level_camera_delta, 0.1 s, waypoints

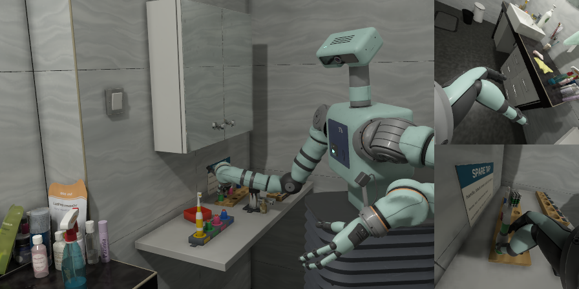R 4 583 1786, -42 82 39, 69 0 73, 10, tips 13 23 104, 13 54 105, 5 37 55. L 190 367 775, -66 37 66, 49 -45 74, 81, tips 13 10 103, 18 -89 104, 3 -89 105. Base. Camera 1401, 0 19 98, 100 3 0

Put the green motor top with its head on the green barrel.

R499485500500500500490t502519493i503481493m500500498 L500500500499500500500 B500501501
